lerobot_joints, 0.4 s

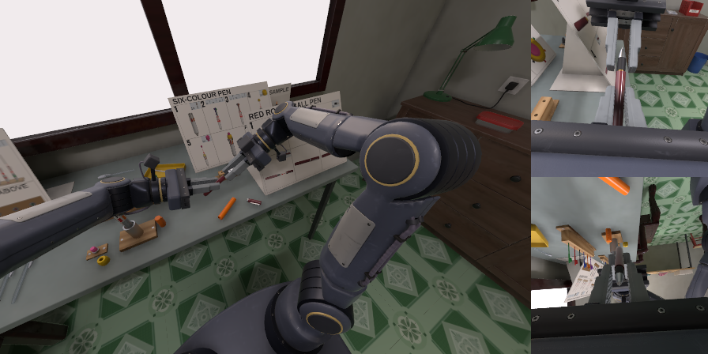R joints -40 10 -49 97 43 82 -103, 416 -124 173, 6 82 -57, -100 7 1, 19. L joints -8 25 11 103 62 57 66, 419 -77 149, -6 -96 -26, -100 7 0, 12. Torso joints 291. Base. Camera 43 -39 527, 62 -34 -71, -48 -88 0
{"right_j1.pos": -40.4, "right_j2.pos": 9.7, "right_j3.pos": -49.5, "right_j4.pos": 97.2, "right_j5.pos": 43.4, "right_j6.pos": 81.9, "right_j7.pos": -103.4, "right_grip.pos": 17, "left_j1.pos": -7.7, "left_j2.pos": 25.1, "left_j3.pos": 11.2, "left_j4.pos": 103.0, "left_j5.pos": 62.4, "left_j6.pos": 57.2, "left_j7.pos": 65.8, "left_grip.pos": 11, "t1.pos": 290.7, "forward.pos": 0.0, "left.pos": 0.0, "turn_left.pos": 0.0}

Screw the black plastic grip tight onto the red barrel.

{"right_j1.pos": -37.7, "right_j2.pos": 9.4, "right_j3.pos": -46.2, "right_j4.pos": 97.2, "right_j5.pos": 43.0, "right_j6.pos": 81.4, "right_j7.pos": -127.5, "right_grip.pos": 0, "left_j1.pos": -7.7, "left_j2.pos": 25.1, "left_j3.pos": 11.2, "left_j4.pos": 103.0, "left_j5.pos": 62.4, "left_j6.pos": 57.2, "left_j7.pos": 65.8, "left_grip.pos": 0, "t1.pos": 290.7, "forward.pos": 0.0, "left.pos": 0.2, "turn_left.pos": 0.0}
